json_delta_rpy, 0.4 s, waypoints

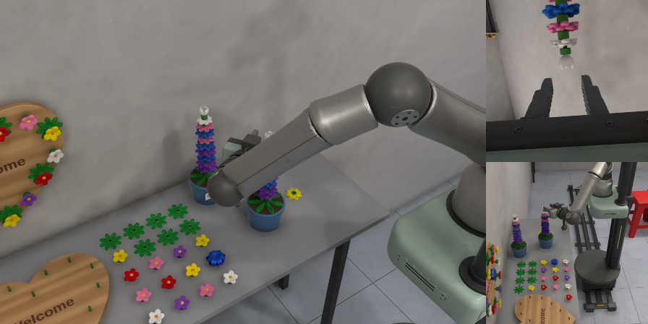R 421 330 317, 57 -80 -19, 82 58 0, 36. Camera -311 879 1050, 62 -42 -66, -55 -83 1

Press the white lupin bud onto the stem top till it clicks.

{"arm": {"position": {"x": -11.9, "y": 17.4, "z": 23.2}, "rotation": {"roll": -0.1, "pitch": -0.1, "yaw": -0.1}}}
